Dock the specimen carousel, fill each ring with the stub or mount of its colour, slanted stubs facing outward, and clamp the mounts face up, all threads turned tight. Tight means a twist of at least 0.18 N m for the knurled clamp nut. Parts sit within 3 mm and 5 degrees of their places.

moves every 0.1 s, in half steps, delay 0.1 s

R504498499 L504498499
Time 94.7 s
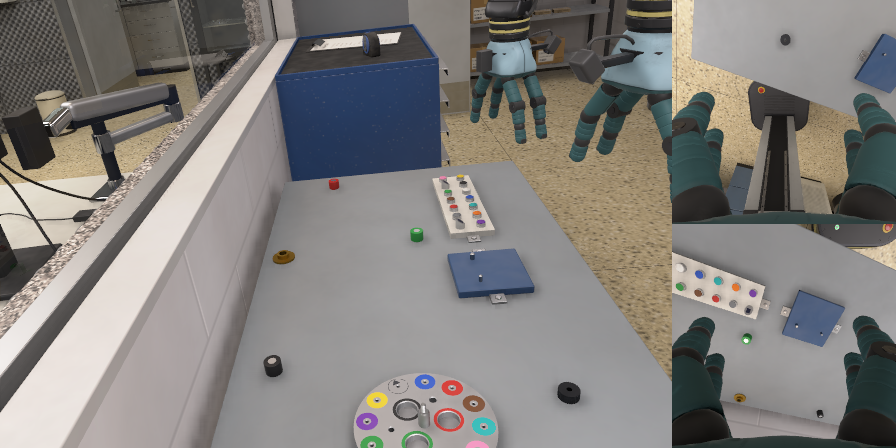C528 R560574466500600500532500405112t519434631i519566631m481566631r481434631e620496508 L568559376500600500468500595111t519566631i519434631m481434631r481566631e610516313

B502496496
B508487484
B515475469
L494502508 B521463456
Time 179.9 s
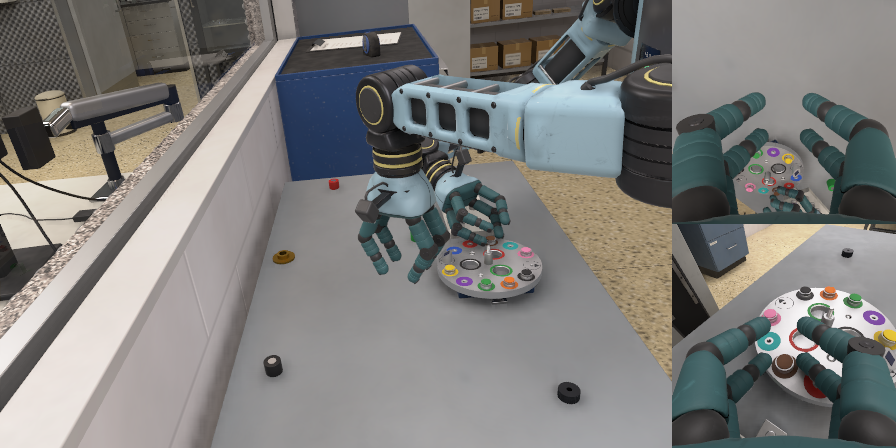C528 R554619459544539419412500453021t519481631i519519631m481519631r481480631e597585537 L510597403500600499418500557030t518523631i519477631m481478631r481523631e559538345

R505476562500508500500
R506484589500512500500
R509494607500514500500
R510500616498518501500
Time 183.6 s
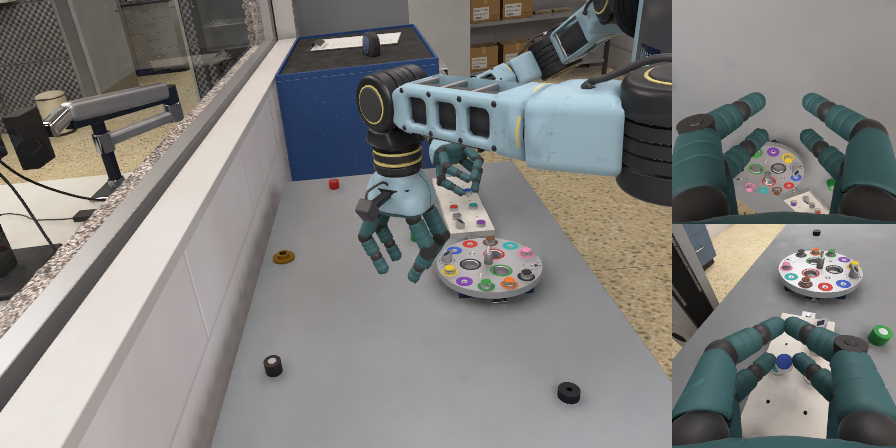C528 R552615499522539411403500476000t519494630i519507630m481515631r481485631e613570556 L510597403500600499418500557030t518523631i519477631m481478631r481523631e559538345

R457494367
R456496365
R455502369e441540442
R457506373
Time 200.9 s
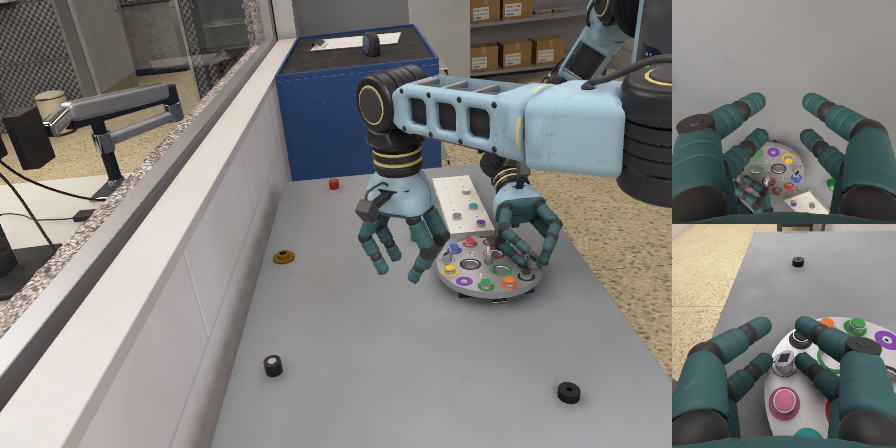C528 R565620437498539408400500502020t519482631i519518631m481518631r481481631e617585543 L510597403500600499418500557030t518523631i519477631m481478631r481523631e559538345

R502492499
R502480499
R500470513500498500500m500499500
R496470536500496500500m500499500
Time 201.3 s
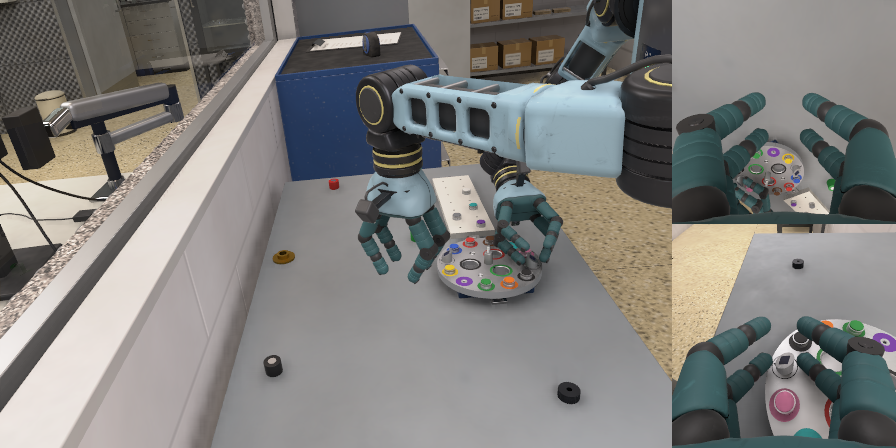C528 R565618437498539408400500502021t519482631i519519631m481520631r481481631e617585544 L510597403500600499418500557030t518523631i519477631m481478631r481523631e559538345

R491478565500492500500
R488486591500486500500
R484492610500482500500
R482496617498478501500
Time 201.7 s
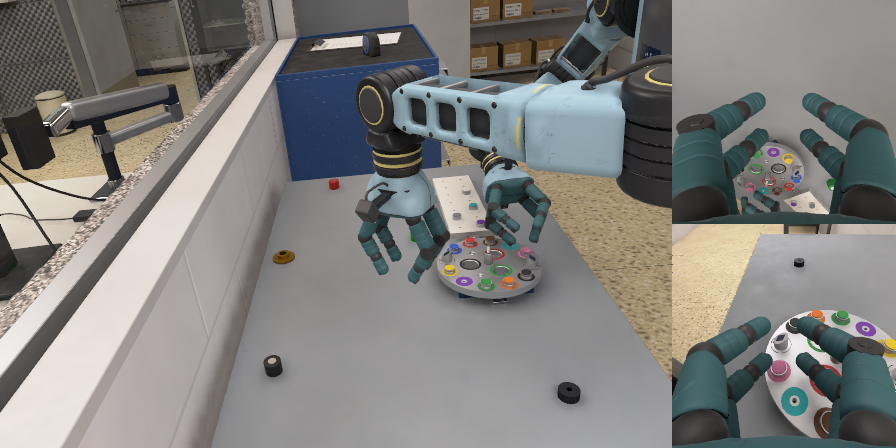C528 R563615449503540408400500497021t519482631i519519631m481519631r481481631e617579549 L510597403500600499418500557030t518523631i519477631m481478631r481523631e559538345

R481500619498476501500
R481504619498474501500
R482508621500474500500
R482510621500474500500
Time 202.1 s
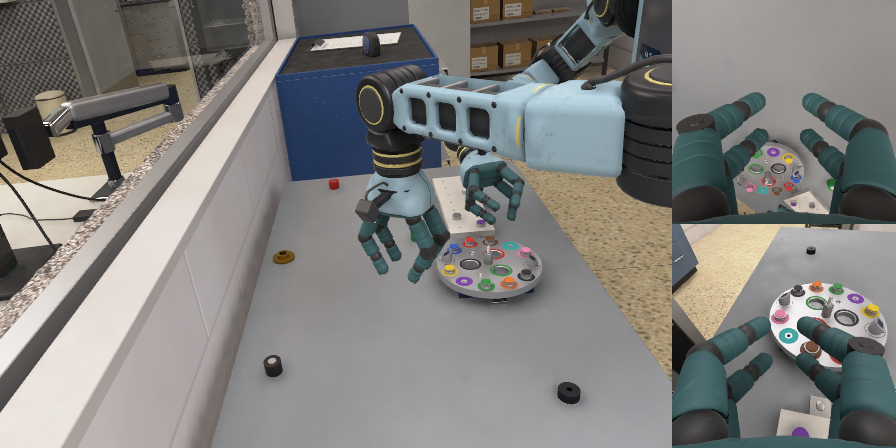C528 R560615470516539409401500483021t519481631i519519631m481519631r481481631e617573554 L510597403500600499418500557030t518523631i519477631m481478631r481523631e559538345

R483512619500476500500
R482514617500478500500
R484518603500482500500
R489522582500486500500
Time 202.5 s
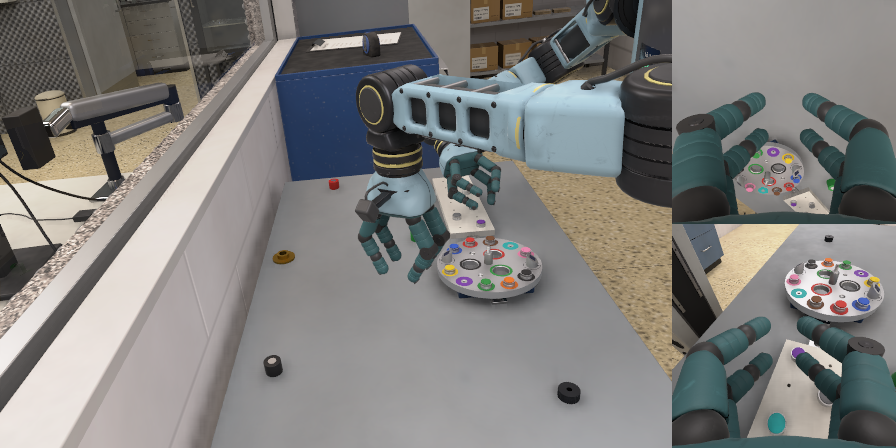C528 R557617490528539412405499470021t519481631i519519631m481519631r481481631e613572554 L510597403500600499418500557030t518523631i519477631m481478631r481523631e559538345

R494528555502490499500
R498532530502494499500
R501528510
hold
